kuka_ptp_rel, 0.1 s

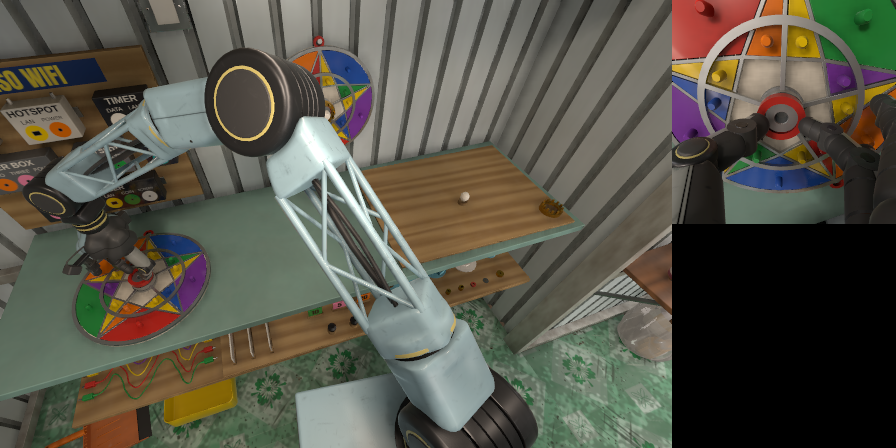R joints -27 48 40 83 -34 61 13, 539 600 59, 1 0 -100, 48 88 1, 30, tips 0 -28 176, 30 95 176, 0 26 179, -30 95 176. Torso joints 334. Base. Camera 17 189 723, 65 -13 -75, -19 -98 0

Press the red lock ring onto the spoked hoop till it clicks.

PTP_REL {A1 -0.09, A2 0.25, A3 -0.14, A4 -0.03, A5 -0.10, A6 -0.18, A7 0.03}
GRIP(15.5)
